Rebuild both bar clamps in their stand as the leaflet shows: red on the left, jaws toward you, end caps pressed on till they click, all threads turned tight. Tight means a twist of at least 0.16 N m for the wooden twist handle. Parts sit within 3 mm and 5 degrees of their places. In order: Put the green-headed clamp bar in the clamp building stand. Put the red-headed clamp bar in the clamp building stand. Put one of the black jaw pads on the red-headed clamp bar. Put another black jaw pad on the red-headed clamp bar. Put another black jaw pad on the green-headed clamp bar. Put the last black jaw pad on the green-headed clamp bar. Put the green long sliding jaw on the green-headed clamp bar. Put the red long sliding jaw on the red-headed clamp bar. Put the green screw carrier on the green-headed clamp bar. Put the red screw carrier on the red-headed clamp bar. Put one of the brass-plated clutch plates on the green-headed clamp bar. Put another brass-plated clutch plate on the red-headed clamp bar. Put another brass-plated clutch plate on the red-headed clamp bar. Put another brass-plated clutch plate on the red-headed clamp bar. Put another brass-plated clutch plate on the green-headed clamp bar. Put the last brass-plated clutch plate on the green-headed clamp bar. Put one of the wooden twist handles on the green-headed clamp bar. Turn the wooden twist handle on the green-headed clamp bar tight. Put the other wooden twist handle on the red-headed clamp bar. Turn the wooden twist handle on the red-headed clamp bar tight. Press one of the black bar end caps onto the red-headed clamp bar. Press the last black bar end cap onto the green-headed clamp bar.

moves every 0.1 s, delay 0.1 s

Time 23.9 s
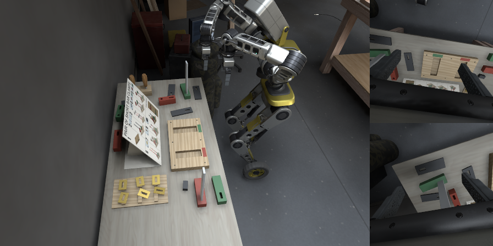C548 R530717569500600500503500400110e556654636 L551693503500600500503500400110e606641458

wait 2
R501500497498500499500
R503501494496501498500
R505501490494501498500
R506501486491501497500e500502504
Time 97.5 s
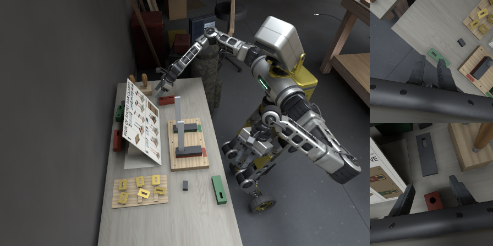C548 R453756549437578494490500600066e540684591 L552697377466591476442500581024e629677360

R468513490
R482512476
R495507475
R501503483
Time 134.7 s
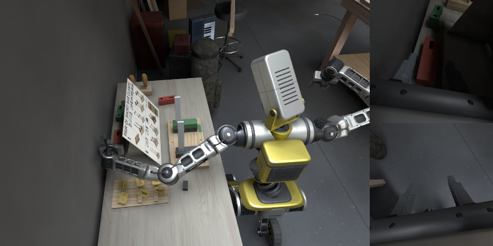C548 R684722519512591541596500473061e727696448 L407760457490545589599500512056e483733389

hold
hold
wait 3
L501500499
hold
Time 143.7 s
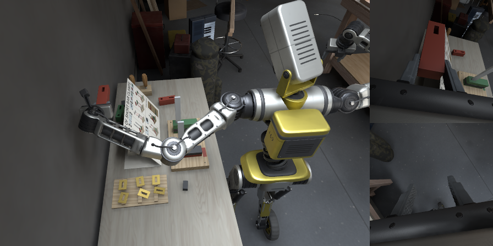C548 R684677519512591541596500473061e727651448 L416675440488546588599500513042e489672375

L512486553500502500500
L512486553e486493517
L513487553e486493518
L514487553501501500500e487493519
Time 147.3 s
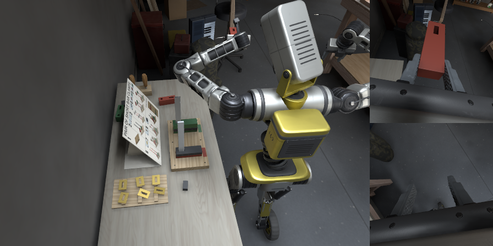C548 R684677519512591541596500473061e727650448 L569668550505546589600500495042e502669484

L546521477501501499500e532505518
L547522476501502499500e532493516
L546522476501502500500e535482516
L546521476e539475514
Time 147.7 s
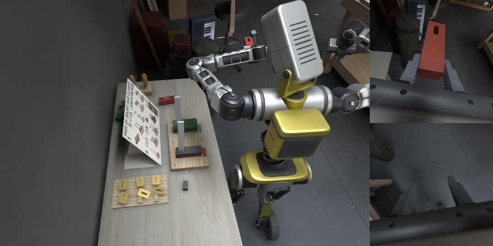C548 R684677519512591541596500473061e727650448 L589678540507546589600499493042e516669492

L546522477501501500500e543475512
L545522477e549473508
L543520477501501500500e550473504
L540518479501502500500e550476499
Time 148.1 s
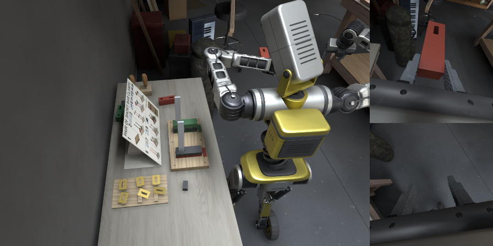C548 R684677519512591541596500473061e727650448 L609688530508545589600500492042e535659497

L530514484e540480496
L519509490e526487496
L509504495e514492497
hold
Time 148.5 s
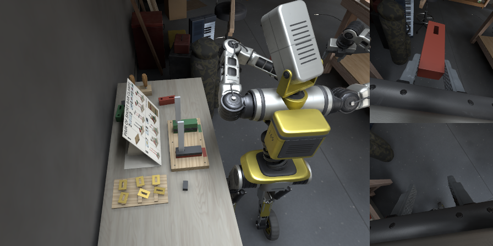C548 R684677519512591541596500473061e727650448 L623694523509544589600500490042e552650496

hold
hold
hold
B501500500
B507500497
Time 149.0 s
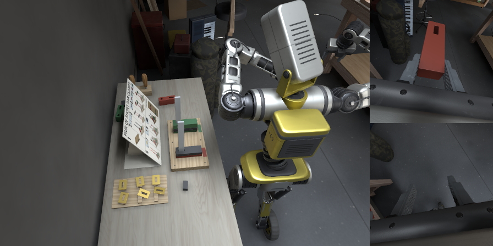C548 R684677519512591541596500473061e727650448 L623695523509544589600500490042e553649495

B520500493
B534500488
B546499484
B555499481
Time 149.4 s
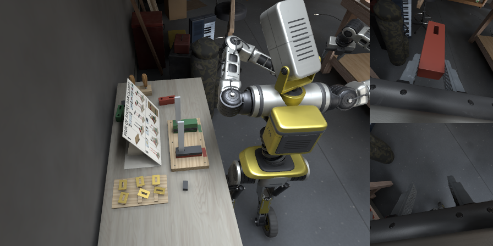C548 R686677524512590541596500471061e727650453 L625694529511544589599500488042e554649504

B560499479
R501501500 B561499478
B559499479
B554499481
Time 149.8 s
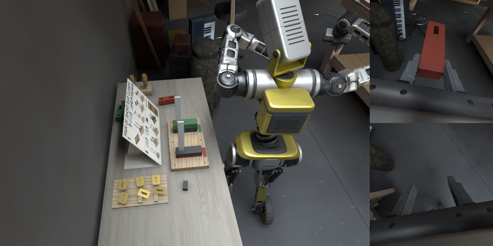C548 R691678544515591540594500465061e728651471 L631695554516545588598500482042e558649532

R499499500 B545499484
B533499488
B520500493
hold
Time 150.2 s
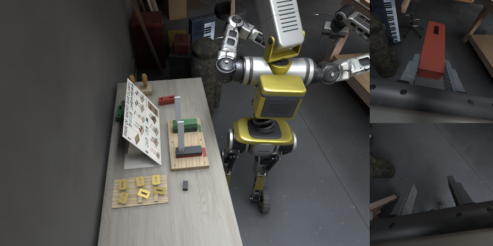C548 R697678561517591539592500460061e730650485 L637695573521545587597500477042e563650554

B500500503
B497500510
B498500516
B498500521
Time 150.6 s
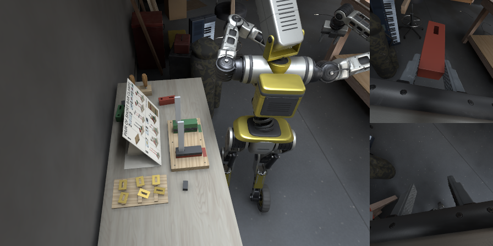C548 R696677562516591539592500461061e730650487 L636695574520544587598500478042e563649555

B497500526
L499499500501499500500 B496500532
B496500538
R499500500 B496499543
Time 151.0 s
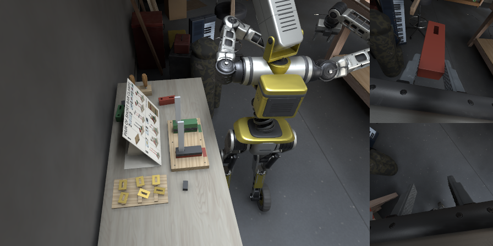C548 R688677568513591540595500468061e728650496 L628695575513544589599500486042e556649551

B495499548
B493500553
B493500558
R499499500 B492500562
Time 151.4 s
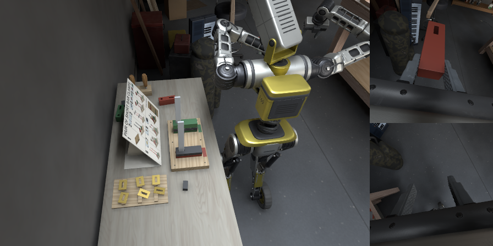C548 R674678577508591542598500482061e723650511 L613695575499544590600500501042e545650541

B492499565
B492499569
B492499573
L499499500 B491500576
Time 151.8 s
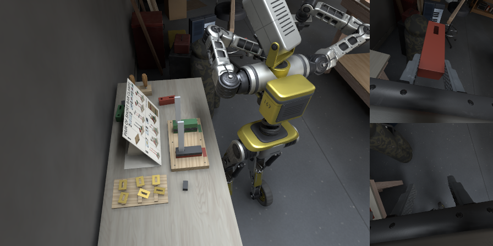C548 R651677586499591542600500502061e712650531 L592695572482544588598500520042e533650525

B490500578
L500498499501500500500 B490499580
B490499582
R500500500 B490499584
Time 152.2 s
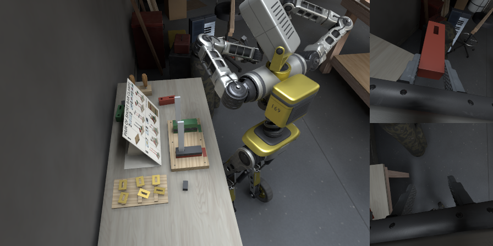C548 R622677590490591541597500525061e695650551 L568695563462544581590500543042e521650504

B490499585
B490499586
B490500586
R500500500 B489500585
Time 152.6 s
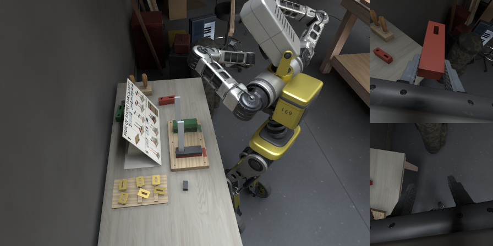C548 R591677587479591537587500549061e671650568 L546694547443544569577500564042e516649478

B489499585
B490499584
B490499583
B490499581
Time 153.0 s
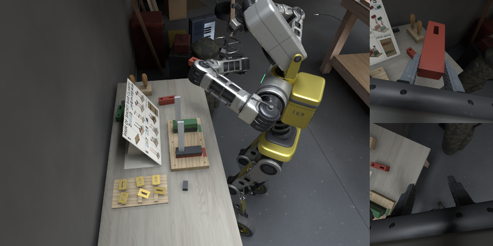C548 R562677576471591530572500570061e644650578 L528694525427544552558500582042e517649451

B490499579
B491499576
B492500574
B492500571
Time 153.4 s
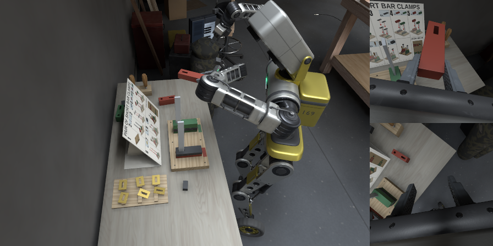C548 R538677560464591523553500585061e617650581 L517694502417544533537500593042e524649427

B492500567
B492499562
R501500501 B493499558
B493500554
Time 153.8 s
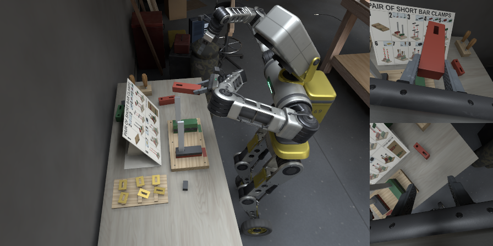C548 R521677541460591515535500594061e594650578 L512694481412544515517500599042e534649409

B494500550
B495500545
L500499501 B495500540
R500500501 B496500534
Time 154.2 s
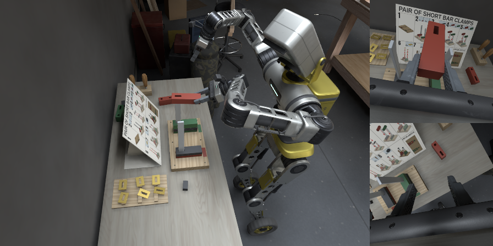C548 R511677525458591509520500598061e578650573 L512694464410544502501500600042e544649397

B497500528
R501500501 B497500523
L500500501 B498500517
B498500511
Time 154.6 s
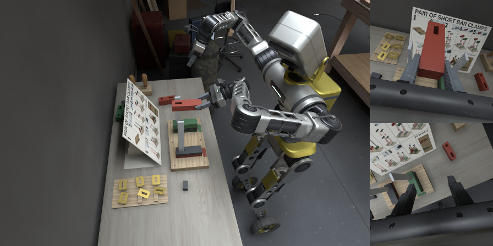C548 R506678516458591505511500599061e569650569 L512695455411544493493500600042e551650390

B499500505
hold
hold
L501502494
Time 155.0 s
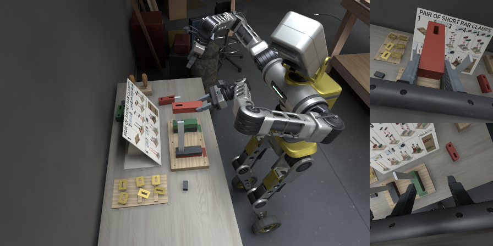C548 R505677513458591504509500600061e567650568 L513695453411544492490500600042e553650389

L503505487e503492493
L504508479499500500500e505487488
L504510477499499500500e504492486
L503511481
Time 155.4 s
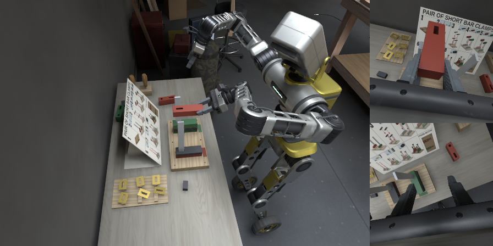C548 R505678514458591504509500600061e567651568 L514697448411544492491500600042e554647386

L502510489
L502508495
L501507498
L500509500
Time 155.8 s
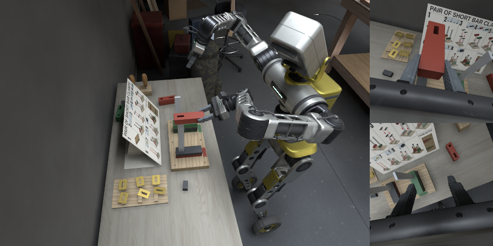C548 R505678513458591504509500600061e567651568 L515702442411545491490500599042e554648382

L500513501
L500523500
L500534500
L501544500
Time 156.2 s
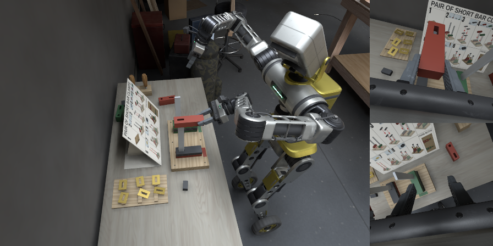C548 R505677514458591504509500600061e567650568 L514708442411545490489500599042e553652383

L501549500e495529512
L501551500e496531513
L500551500e499534514
L501551500e500533511
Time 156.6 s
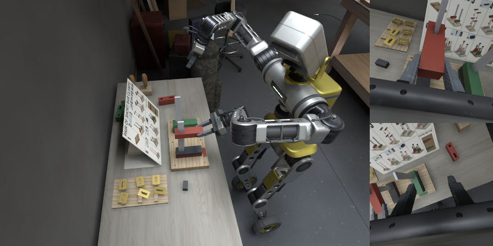C548 R505677513458591504509500600061e567650568 L514729442411544491490500599042e551665388

L501549500e502532512
L501541500e502523513
L501530500e502513514
L501520500e502509511
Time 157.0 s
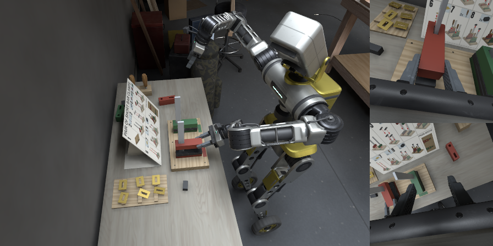C548 R505678513458591504509500600061e567650568 L514750442411544491490500599042e551678394

L500512500e501505507
L500506500e500501504
hold
hold
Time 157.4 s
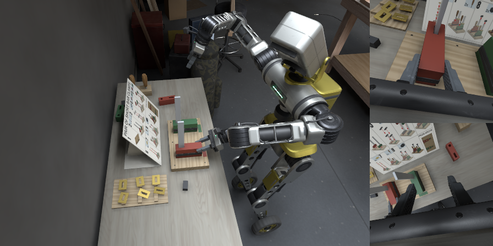C548 R505678513458591504509500600061e567651568 L515757442411545491490500599042e552681398

hold
R500500500500500500493 L500500500500500500515
hold
hold
hold
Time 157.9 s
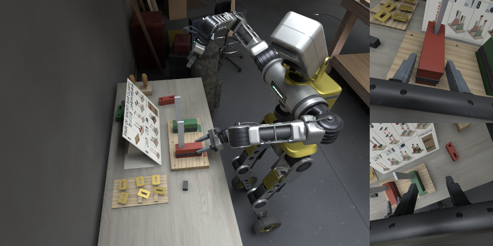C548 R505677514458591504509500600054e567650568 L514756442411545491490500599057e552681398

hold
Re497505500
Re495509500
Re495508499
Re495508499
